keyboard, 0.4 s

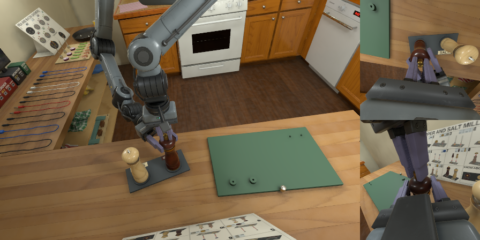R -100 530 413, 69 9 -72, -72 0 -69, 55. L -101 491 414, 0 100 0, -99 0 -10, 17. Base. Camera 686, -8 71 70, 99 11 0

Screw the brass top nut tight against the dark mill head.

R> x10 L> s1 e48 x17
